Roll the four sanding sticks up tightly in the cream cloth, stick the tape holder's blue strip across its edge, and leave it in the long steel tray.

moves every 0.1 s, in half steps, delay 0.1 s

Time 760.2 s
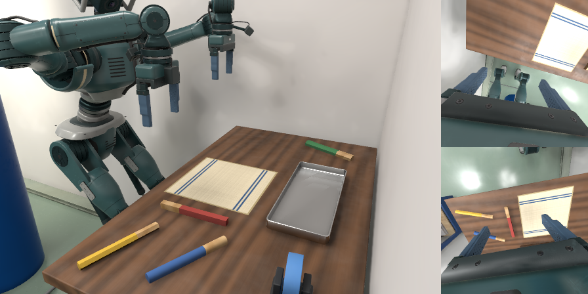C523 R463558434499600500538500592110e390515424 L500549518500600500461500408110e493511591

hold
B502498500
B508494498
B515487497
B523480495
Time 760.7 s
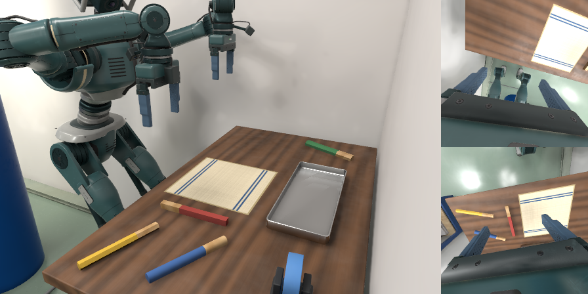C523 R464558432500600500538500592110e390515423 L501549516500600500461500408110e493511589

B529474494
B534471493
B537468493
B540466492
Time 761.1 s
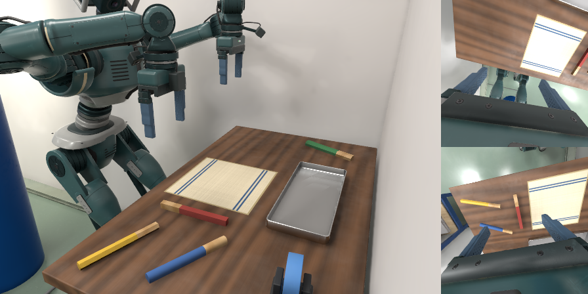C523 R469558415499600500540500592110e395515409 L508549498500600500460500409110e501511573

B541464492
B541465492
B538467493
B533471493
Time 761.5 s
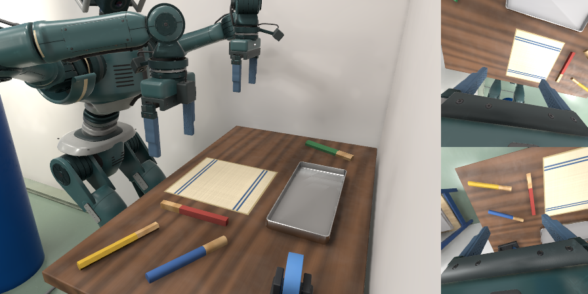C523 R476559392499600500542500591110e401515388 L517549474499600500457500410110e511511550

B528475494
B522481495
B516487497
B508493499
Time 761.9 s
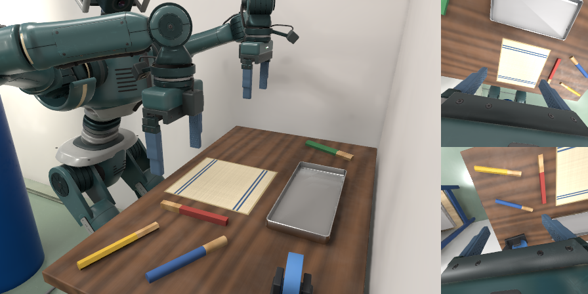C523 R480559377499600500544500590110e406515373 L522549458499600500456500410110e518511533

hold
hold
hold
hold
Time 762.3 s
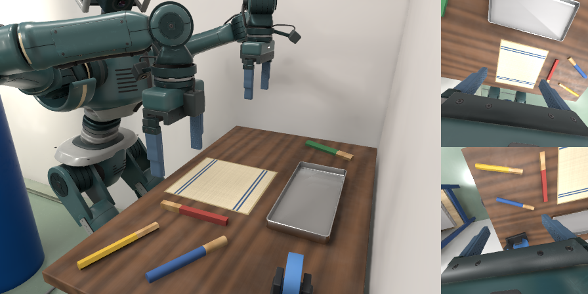C523 R480558376499600500544500590110e406515370 L523549457500600500456500410110e519511530

hold
hold
R500506506500500500460 L505502504500496500460
R504540535500500500460 L524518521500472503460
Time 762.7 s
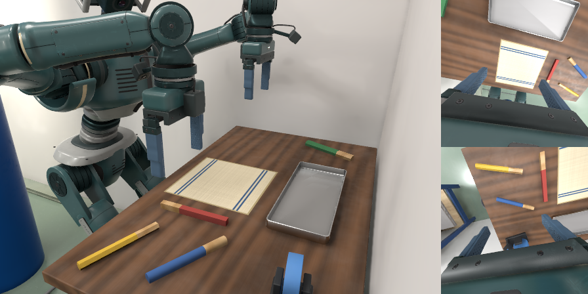C523 R480558376499600500544500590110e406515370 L523549457500600500456500410109e519511530

R507576565500498500460 L545536539500444506460
R509592582500498500460 L557546550502430507460
R509592584500498500460 L558546553501430508460
R507592583500500500460e533518502 L556544551499432507463
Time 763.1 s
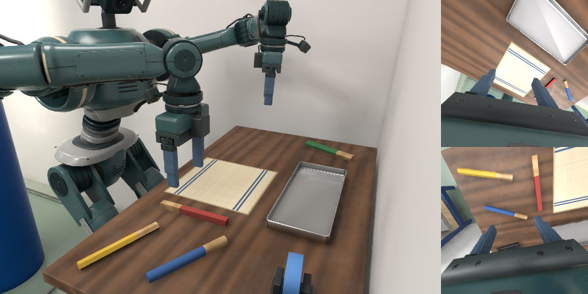C523 R482574389499600500543501590076e409519370 L532557465496600500495500400072e522515537

R507594583501500498500e540516506 L556544551499430507500
R508592579501498498500 L556544549498432506500
R508586576 L557544550498430506500
R505556552 L559544551498430506500
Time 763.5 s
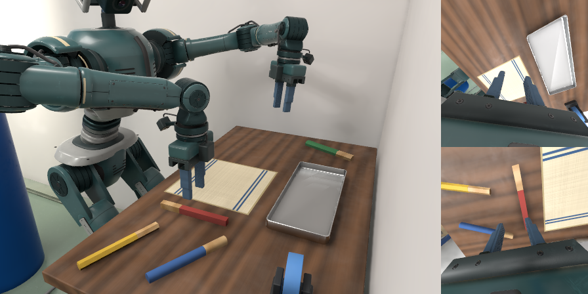C523 R483594407500600500542500591041e418523371 L544566476491600495545500411040e524521548

R502526523 L556544551495432506500
R500508506 L556544551493430505500
L557544550495430503500
L557544550495430503500e493518544
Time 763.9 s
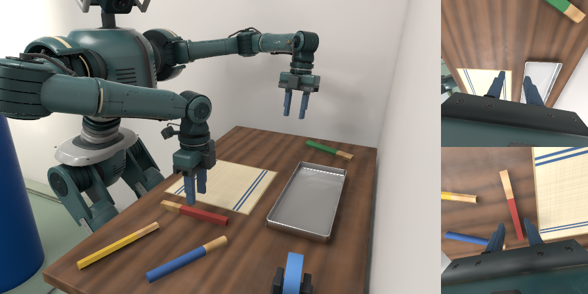C523 R484600412500600500542500591041e423526372 L557576487492599487584500445040e524526558

L557544550493430502500e492516543
R500500500 L557544550492430501500e491516540
L556544549493432499500
L557544550493432499500
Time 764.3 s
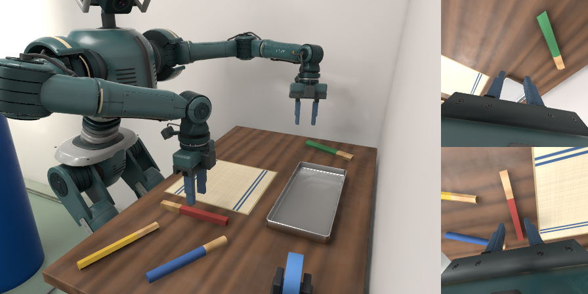C523 R484600412500600500542500591041e423526372 L569586498499598480600500494040e523530567

L556544551493432499500
L558544553493430499500
L554542547494434498500
L541532535495450496500
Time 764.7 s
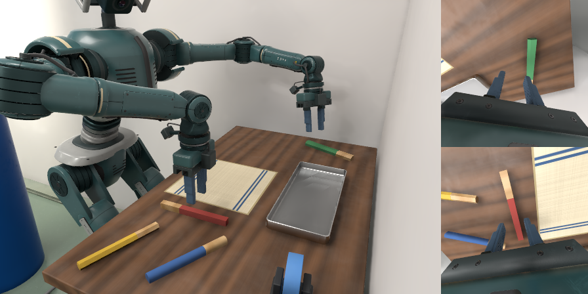C523 R484600412500600500542500591041e423526372 L581595509511597477590501544040e521534573

L527522526497466497500
L515510513498480499500
L509508508498488499500
hold
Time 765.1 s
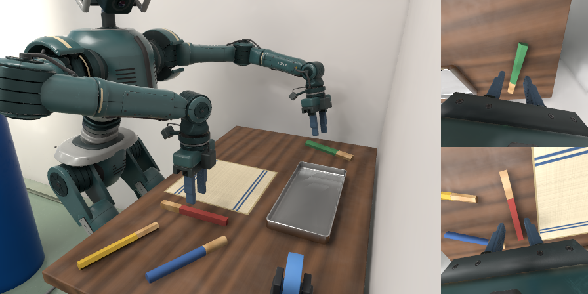C523 R484600412500600500542500591041e423526372 L587599514517596479577500564040e520536574

hold
hold
hold
R490534505500498500500
R483564507
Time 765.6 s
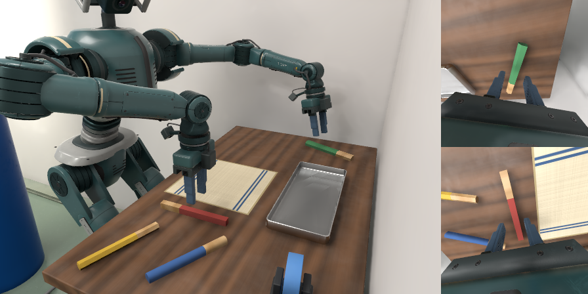C523 R484600412500600500542500591041e423526372 L587600514518596478576500565040e520537574

R488564505
R496544502
R499524502
R500508500
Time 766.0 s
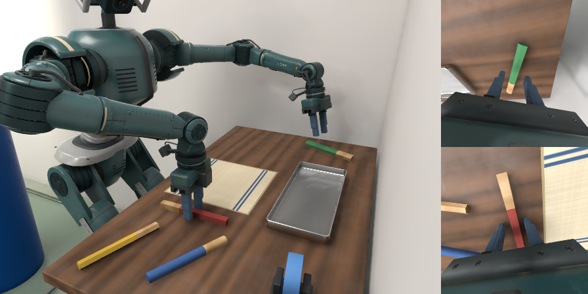C523 R482612413500600500541500591041e424531372 L587600514518596478576500565040e520537574

hold
R500500500500500500460
hold
hold
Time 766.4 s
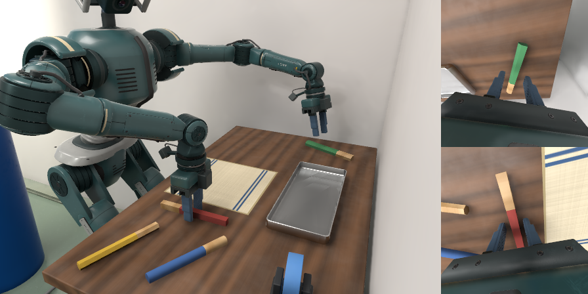C523 R482613413500600500541500591033e424532372 L587600514518596478576500565040e520537574

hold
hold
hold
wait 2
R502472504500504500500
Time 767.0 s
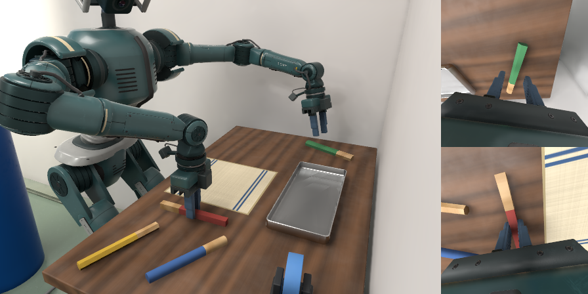C523 R482613413500600500541500591015e424532372 L587600514518596478576500565040e520537574

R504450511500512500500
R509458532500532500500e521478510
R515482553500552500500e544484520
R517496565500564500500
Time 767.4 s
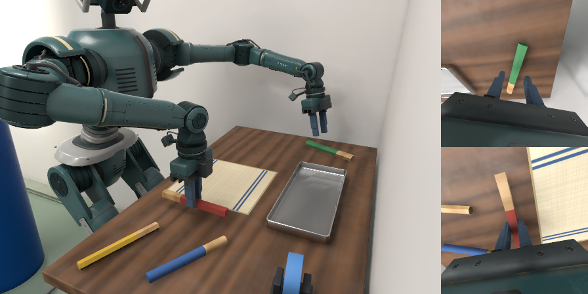C523 R482606416500600500551500586016e425528373 L587600514518596478576500565040e520537574

R518500568500570500500
R519502570501572498500
R519500570501570498500
R518500568500570500500e552498535
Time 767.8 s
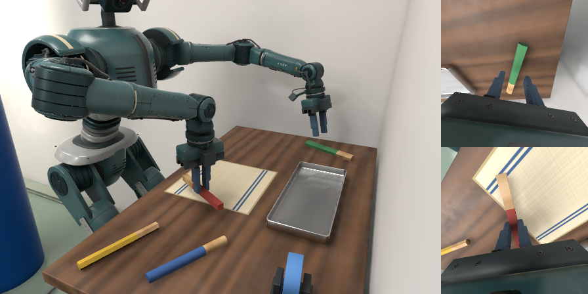C523 R486605431500600500586500551015e437528378 L587600514518596479576500565040e520536574

R519500567500570500500e554500542
R520500568501572498500e548502539
R519500567501570498500e548504545
R519500567501570498500e546502545
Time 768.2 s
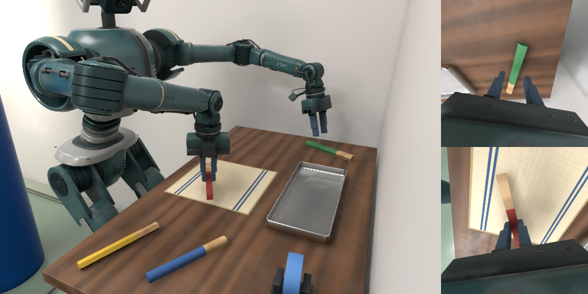C523 R490605445500600500600500501015e448529387 L587600514518596478576500565040e520537574

R517502563500564500500e541504544
R510500543500544500500
R504500520501520498500
hold
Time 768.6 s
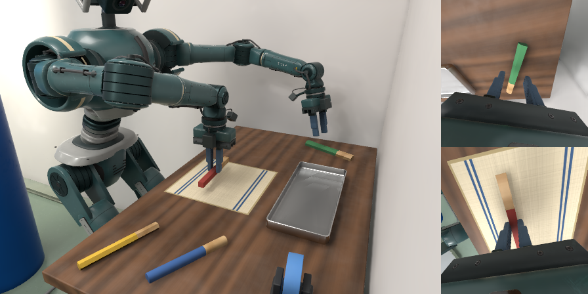C523 R494605458500600499591500459015e457529396 L587600514518596478576500565040e520537574

hold
hold
R499520502500504500500 L521526479
R497536503500508500500 L538550462500498500500
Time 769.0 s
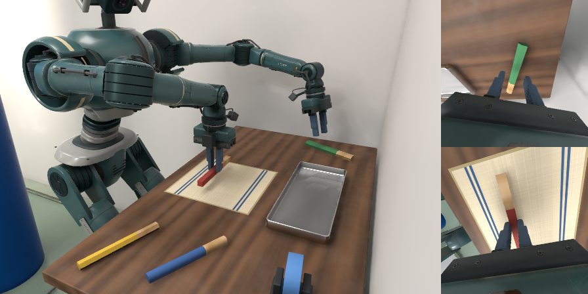C523 R494605458500600500590500456015e457529396 L587600514518596478576500565040e520537574

R502534501500506500500 L533556465
R502520501500504500510 L517546483501500498460
R500506500500500500506 L505530494
L503518497
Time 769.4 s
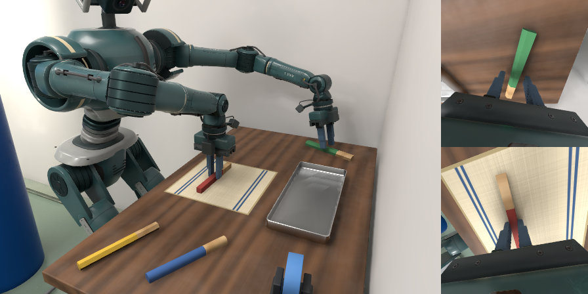C523 R494611459500600500588500452017e458533397 L593610508518596479576500565038e523542563

R501500498500500500500
R500498500
R500488500
R498476499 L500498500
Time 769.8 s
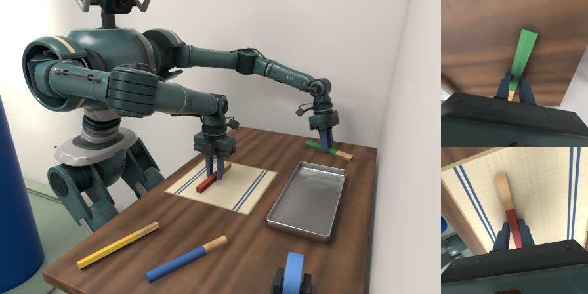C523 R494612459500600500588500452021e458533397 L593612508518596479576500565019e523543562

R498458496 L500480500
R498446485501500498519 L496456499
R495452445505500497500 L473436485500510500500
R492464403511498496500 L445430468500520500500
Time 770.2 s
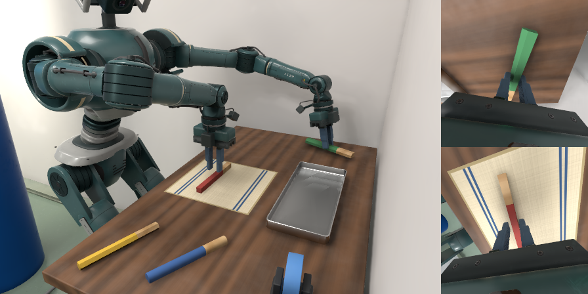C523 R494603457501600500588499452025e456529395 L593608508518596479576500565019e523541563

R490468380512498495500 L420440455502528501500e494464532
R489470379511498494500 L406458447502534501500e492474525
R490472380511498494500 L398480440500538503500e494484513
R490472380512498495500 L395494438499540502500
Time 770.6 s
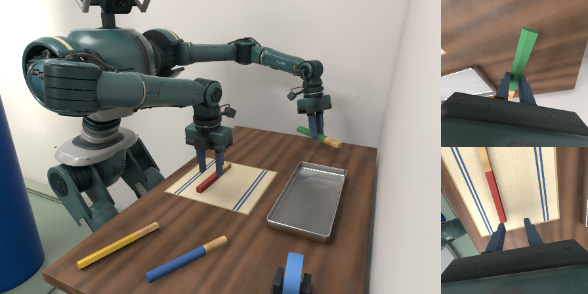C523 R492596434505600508588500453040e436527378 L577595499514596476587499549019e522534569

R492470379512498495500e407500464 L389500435499540502500
R490470377511498494500e414500473 L389502435500540500500
R492472381510498495500e431502482 L391502437502540501500
R491476391510498495500 L392502438502540501500
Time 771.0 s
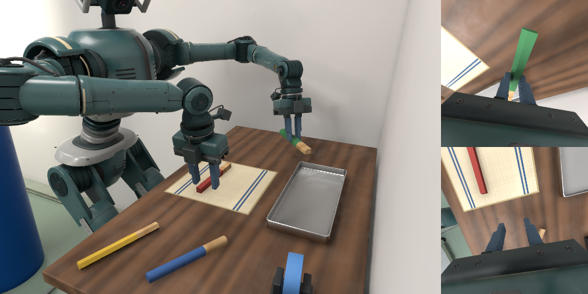C523 R490590408509598518589500455040e415528370 L554594485507596473598499522019e522533569

R493482425507498495500 L391502437499542502500
R496490465 L391500437499540502500
R501498490 L392502438502540501500
L395508438502540501500
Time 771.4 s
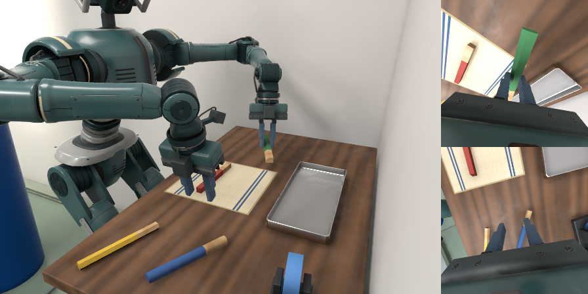C523 R488586392512597523590499456040e407528368 L531595472498596472600500492019e524533561

L399524439499536502500
L405540444499534502500e502518430
L425542458500528500500e500516445
L453532472498518499500e499512462
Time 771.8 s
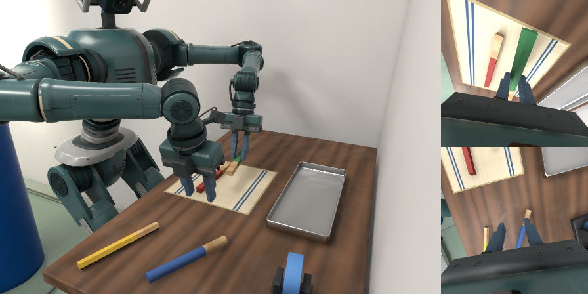C523 R488586391512597523590499456040e407528368 L509600459490596475594500465019e525536547

R499500502502500501500 L472520484500510500500
L485510490500506500500
L494504495
hold
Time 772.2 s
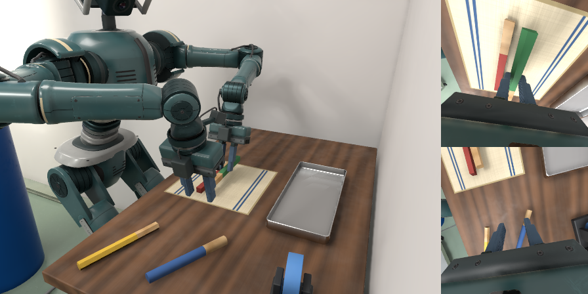C523 R488586392511597523590500456040e407529368 L501604455488596476590500456019e525538540

hold
L502522501500504500500
L503542503500508500500
L503538503
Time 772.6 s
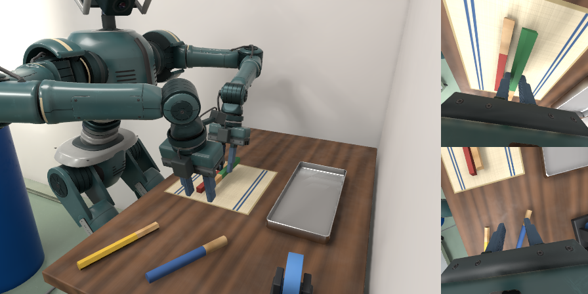C523 R488586392511597523590500456040e407529368 L501606455488596476589500454019e525539540

L502522501
L500510500
L500502500500500500510
L499496502502502501506
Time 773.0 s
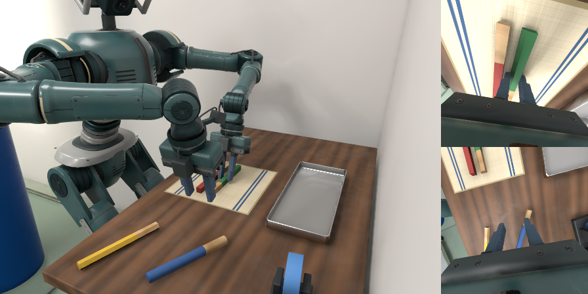C523 R488586392511597523590500456040e407529368 L502612455487596475588500452019e525542540

L499486502
L500460500500500500500
L500444500500500500515
L500442500
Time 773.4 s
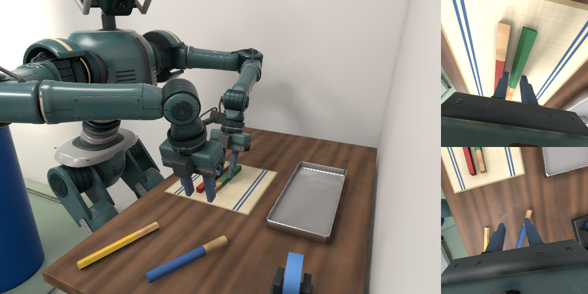C523 R488586392511597523590500456040e407529368 L502608455487596476588500452025e525540540

L500454500
L500468500
L500482500
hold
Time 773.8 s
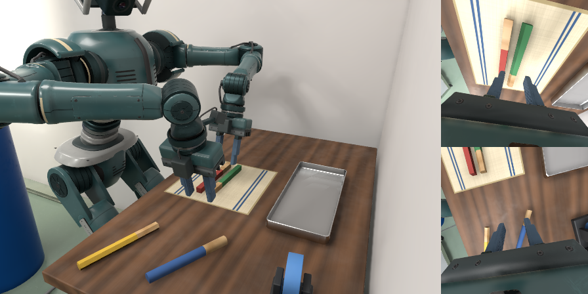C523 R488586392511597523590500456040e407529368 L502598455486596476588500452040e525536541

L500498500
hold
hold
R451514489492510503500 L532492539500498500500
R401530480486520507500 L568484577501498498500
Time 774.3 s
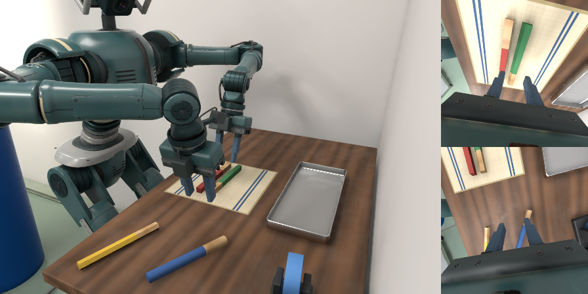C523 R488586391511597523589500455040e407529368 L502597456486596476587500452040e525535541

R379536477484526510500 L583476596e494486604
R384536478485524511500 L579478592500498500500e487486600
R382538477485524514500 L580480594
R384536478485524514500 L582480595501496498500
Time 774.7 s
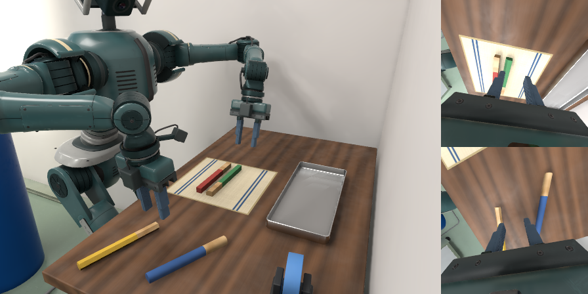C523 R462594386507599509580500440040e387532368 L520592476487596476588500453040e524533561

R404528483488520511500 L580478594
R430522486492514509500 L577480591503498500500
R455514490495510506500 L572482581
R476508495 L560484568e484492534
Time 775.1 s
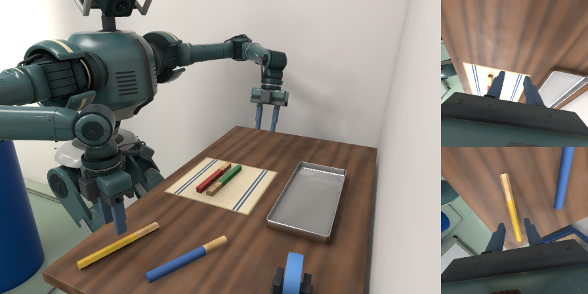C523 R444599383501600501571500430040e370537372 L537588495488596476589500455040e519533578

R491502498499502502500 L539490544501498498500
L519496521
hold
R500500500 L502500501
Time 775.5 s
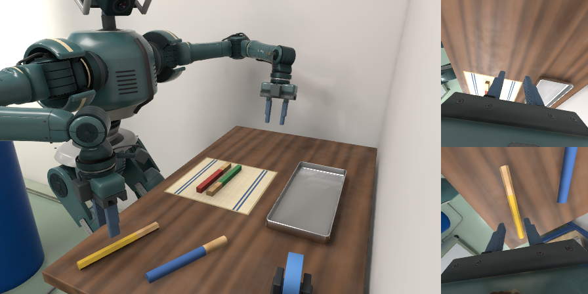C523 R442600382500600500570500429040e367537373 L544586504489597477590500456040e516532583

hold
hold
R515532507500498500500
R525562514
R519562511
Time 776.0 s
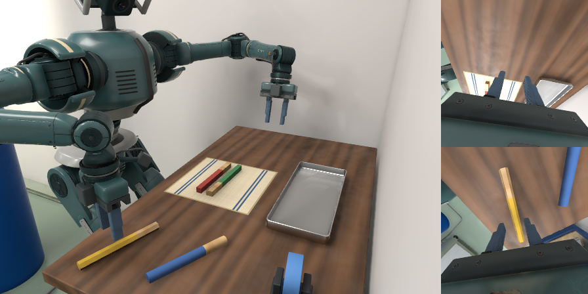C523 R444604384500600500571500429040e369537372 L544586504489597477590500456040e516532583

R507544504500500500500
R500524500
hold
hold
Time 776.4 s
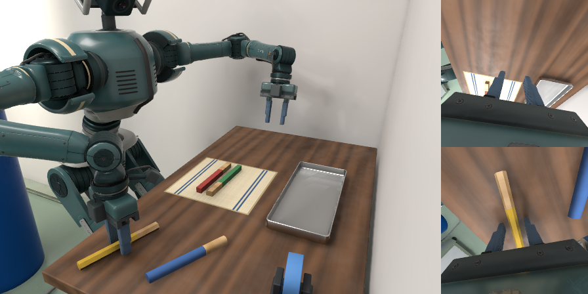C523 R446612384500600500571500429040e374537370 L544586504489597477590500456040e516532583

R500500500500500500460
hold
R500500500
hold
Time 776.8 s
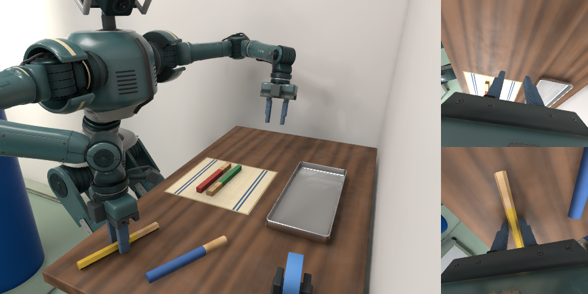C523 R446612384500600500571500429022e374537370 L544586504489597477590500456040e516532583

hold
hold
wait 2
R503472505500498500500
R510448516
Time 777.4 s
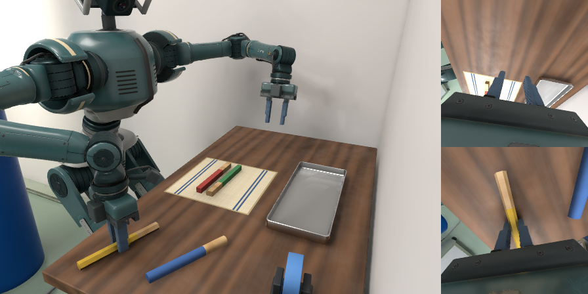C523 R445612385500600500571500429017e374537370 L544586504489597477590500456040e516532583

R528456551500494500500
R547478586500490500500e580484482 Le499500502
R557492608500486500500e611482482
R559494612500486500500e625482490
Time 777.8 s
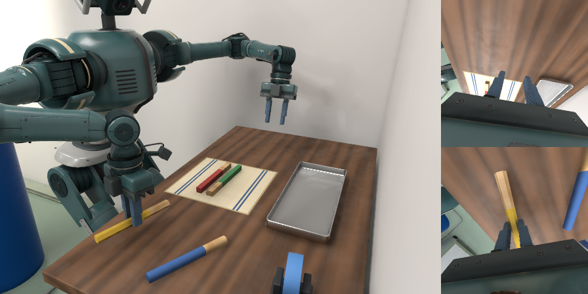C523 R453604398500600500575500433017e382535369 L544586503489597477590500456040e516532583

R557496611502486501500
R560494611502486501500
R560494611501486498500
R559494609501488498500e630494539
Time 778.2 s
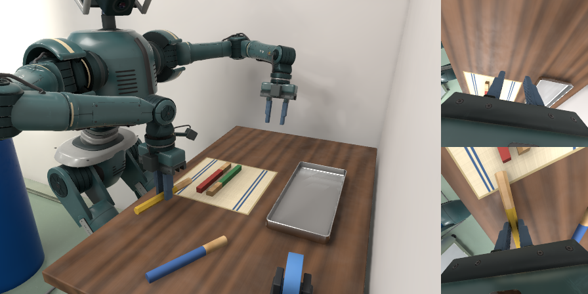C523 R466603422499600499581500442017e410533368 L544586504489597477590500456040e516532583

R559496609501488498500e627494552
R562494612501486498500e624494565
R559496612500486500500
R556494607500486500500
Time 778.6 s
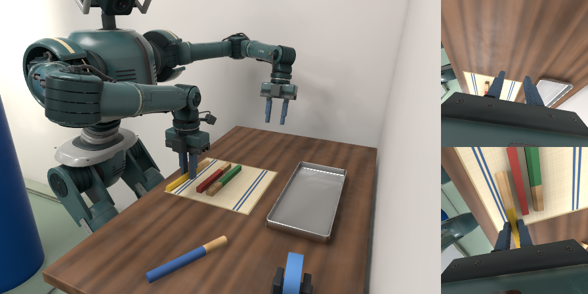C523 R478602445500600500587500450017e438531379 L544586504489597477590500456040e516532583

R542496579501490498500
R526498546501494498500
R515498526
R510498516501498498500
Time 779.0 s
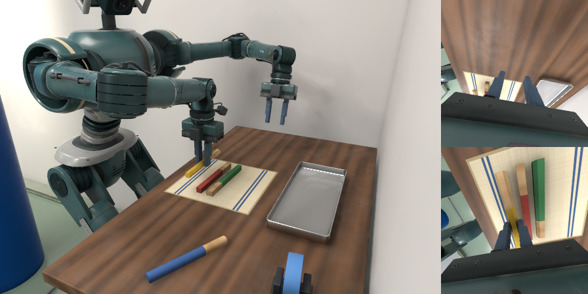C523 R486601460500600500590500456017e454532393 L544586504489597477590500456040e516532583

hold
R502500501
hold
hold
R521514491500502500500
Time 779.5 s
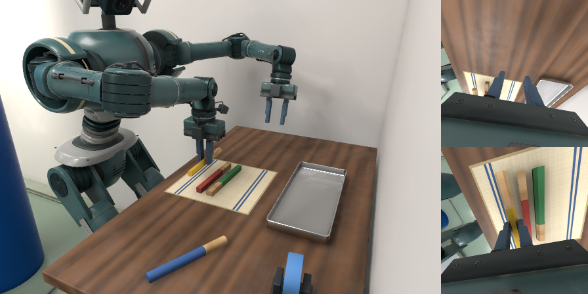C523 R487601462500600500590500456017e456532394 L544586504489597477590500456040e516532583

R537526485500506500500
R534530485
R522526490500504500500
R512516495
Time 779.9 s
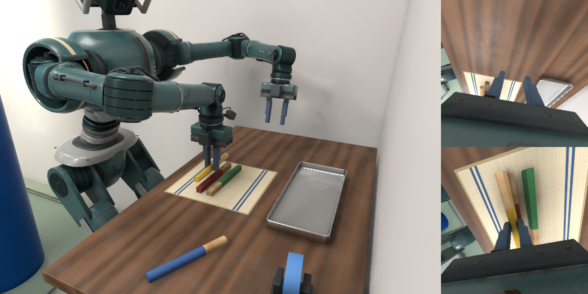C523 R492606459500600500589500454017e456535395 L544586504489597477590500456040e516532583

R504508498500500500510
R500504500500500500506
hold
hold
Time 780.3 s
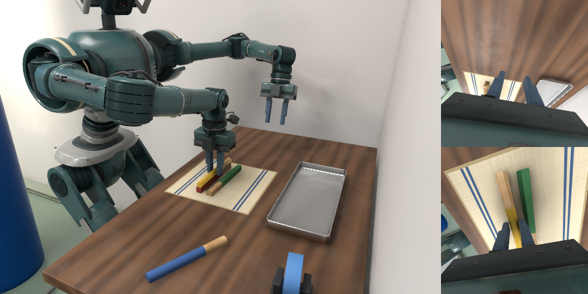C523 R494608459500600500588500453023e457537395 L544586504489597477590500456040e516532583

R500496500
R498480499
R498466490500502500517
R491470452500508500500
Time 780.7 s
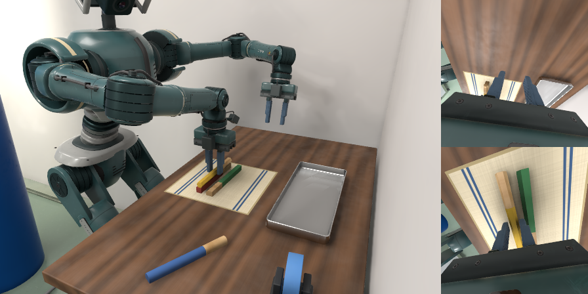C523 R494606459500600500588500453023e456536395 L544586504489597477590500456040e516532583

R485482410500512500500
R479492384500516500500e421488429
R477494377500518500500e412490431
R476494378500518500500e409494440
